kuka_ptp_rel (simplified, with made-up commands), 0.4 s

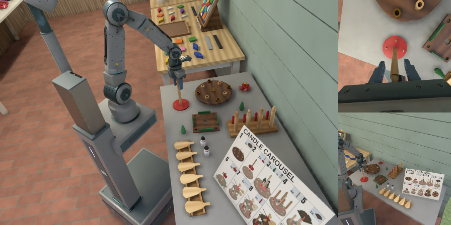R joints 0 12 -27 134 9 36 -17, 369 -142 153, 0 0 -100, -30 -96 0, 45. Torso joints 484. Base. Camera -507 -926 1027, 51 53 -67, 62 -78 -14

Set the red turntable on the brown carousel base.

PTP_REL {A1 0.12, A2 0.33, A3 0.10, A4 0.04, A5 0.30, A6 -0.31, A7 -0.28}
